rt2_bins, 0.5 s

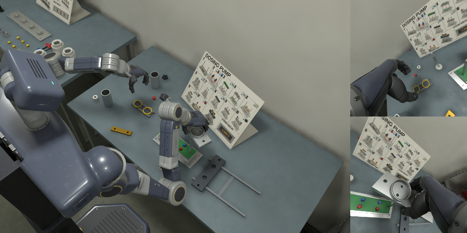R 510 -200 1099, 0 0 -100, 96 -30 0, 51, tips 15 14 125, 21 80 126, 4 80 126, -12 81 122, -27 80 109. L 519 137 1113, -1 0 -100, -100 2 1, 62, tips 15 -8 125, 24 -85 125, 7 -85 125, -10 -41 66, -22 -39 59. Base. Camera -69 -629 2123, 45 41 -79, 67 -74 0

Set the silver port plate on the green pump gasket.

0 125 164 126 128 129 151 160 128 128 128 128 128 128 128 128 128 128 128 128 128 128 128 128 128 128 128 128 128 92 128 128 128 128 128 128 128 128 128 128 128 128 128 128 128 128 128 128
